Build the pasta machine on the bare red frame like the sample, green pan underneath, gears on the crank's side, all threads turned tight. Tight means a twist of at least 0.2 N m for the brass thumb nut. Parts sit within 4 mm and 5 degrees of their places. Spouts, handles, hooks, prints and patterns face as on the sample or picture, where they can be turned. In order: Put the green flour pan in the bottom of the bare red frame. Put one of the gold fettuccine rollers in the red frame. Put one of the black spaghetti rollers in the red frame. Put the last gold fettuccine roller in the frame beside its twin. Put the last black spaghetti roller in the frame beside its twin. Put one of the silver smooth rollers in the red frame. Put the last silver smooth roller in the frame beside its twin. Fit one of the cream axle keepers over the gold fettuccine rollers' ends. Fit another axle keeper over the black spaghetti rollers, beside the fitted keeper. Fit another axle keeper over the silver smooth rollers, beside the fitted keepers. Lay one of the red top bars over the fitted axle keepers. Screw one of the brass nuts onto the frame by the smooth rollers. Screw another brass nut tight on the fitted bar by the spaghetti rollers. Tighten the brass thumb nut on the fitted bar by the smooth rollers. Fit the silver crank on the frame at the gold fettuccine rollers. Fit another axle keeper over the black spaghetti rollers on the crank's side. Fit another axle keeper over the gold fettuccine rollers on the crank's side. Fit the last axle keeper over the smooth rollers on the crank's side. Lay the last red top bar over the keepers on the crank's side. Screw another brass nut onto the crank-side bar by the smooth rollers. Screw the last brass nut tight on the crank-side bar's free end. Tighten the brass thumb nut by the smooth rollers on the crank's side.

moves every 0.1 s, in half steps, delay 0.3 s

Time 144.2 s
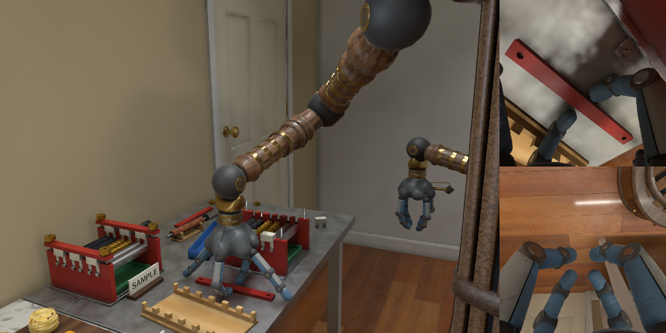C513 R645642614501600500403501474031t500475678i526500679m500526678r474500679e708580531 L484632490500600500546500589028t500523663i644500660m500476663r354500658e553527558

Lt500494493i495500504m500511490r507500506
Li492500506m500510493r509500507
Lt500493495i491500507r509500507
Lt500493496i492500506r506500505
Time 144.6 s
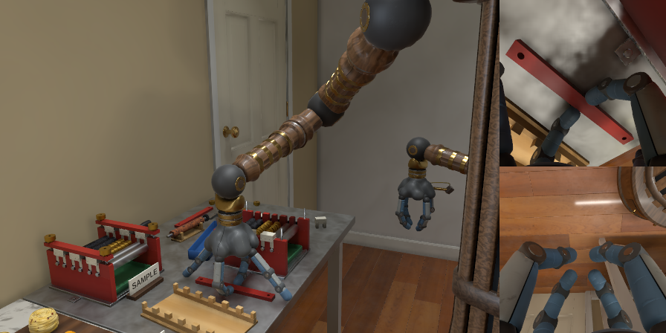C513 R645642614501600500403501474031t500475678i526500679m500526678r474500679e708580531 L484632490500600500546500589017t500519662i642500661m500482662r356500660e553527558

Li492500505r505500503
Li495500504r504500503
Li494500504m500510494r505500503
L501492498i492500505r507500504
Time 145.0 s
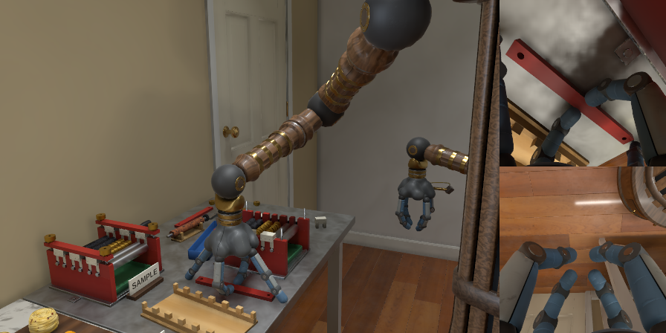C513 R645642614501600500403501474031t500475678i526500679m500526678r474500679e708580531 L484632490500600500546500589016t500518662i634500667m500482661r366500668e553527558

L501476498i494500504r504500503
L498450499t500493495i495500503m500511493e496470515
L500420497i497500502
L505402504
